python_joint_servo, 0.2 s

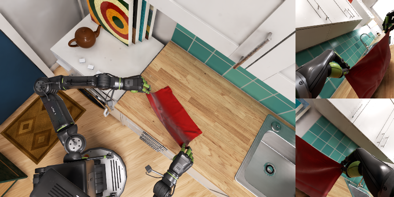R joints 65 6 -44 100 24 -48 28, 560 138 1151, 58 57 -58, 41 41 82, 0, tips 14 40 124, 26 48 125, 3 46 125, -10 43 56, -22 42 51. L joints 76 116 -59 123 101 -19 4, 417 439 1155, 72 -10 -69, -68 11 -72, 0, tips 15 -39 125, 24 -48 125, 7 -51 126, -10 -43 56, -22 -42 51. Torso joints 351. Camera 279 129 2083, 14 28 -95, 98 -14 10
right.servo_j([1.130, 0.098, -0.776, 1.739, 0.427, -0.843, 0.490])
right.gripper.move(0.000)
right.move_thumb(0.014, 0.040, 0.124)
right.move_index(0.026, 0.048, 0.125)
right.move_middle(0.003, 0.046, 0.125)
right.move_ring(-0.010, 0.043, 0.056)
right.move_little(-0.022, 0.042, 0.051)
left.servo_j([1.331, 2.020, -1.027, 2.138, 1.756, -0.332, 0.070])
left.gripper.move(0.000)
left.move_thumb(0.015, -0.039, 0.125)
left.move_index(0.024, -0.048, 0.125)
left.move_middle(0.007, -0.051, 0.126)
left.move_ring(-0.010, -0.043, 0.056)
left.move_little(-0.022, -0.042, 0.051)
torso.move(0.351)

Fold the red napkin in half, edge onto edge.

right.servo_j([1.300, 0.099, -0.818, 1.682, 0.484, -0.921, 0.574])
right.move_thumb(0.017, 0.058, 0.117)
right.move_index(0.021, 0.039, 0.121)
right.move_middle(0.005, 0.039, 0.121)
right.move_little(-0.021, 0.041, 0.052)
left.servo_j([1.309, 1.940, -0.832, 2.041, 1.780, -0.542, 0.100])
left.move_thumb(0.016, -0.052, 0.121)
left.move_index(0.022, -0.045, 0.123)
left.move_middle(0.006, -0.045, 0.123)
left.move_ring(-0.010, -0.043, 0.057)
